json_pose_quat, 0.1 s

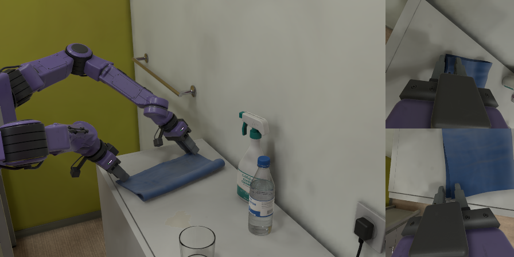R 380 281 29, 35 45 -82, 79 -61 0, 26. L 566 499 26, 53 23 -82, 75 -58 32, 26. Camera 851 -868 725, -18 90 -40, 98 20 -1
{"right": {"position": [0.380, 0.281, 0.029], "rotation": [0.133, -0.856, -0.420, -0.271], "gripper": 0.026}, "left": {"position": [0.566, 0.499, 0.026], "rotation": [0.030, 0.836, 0.458, 0.300], "gripper": 0.026}}

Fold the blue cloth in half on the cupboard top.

{"right": {"position": [0.369, 0.289, 0.048], "rotation": [0.134, -0.855, -0.421, -0.271]}, "left": {"position": [0.556, 0.506, 0.046], "rotation": [0.030, 0.836, 0.459, 0.300]}}
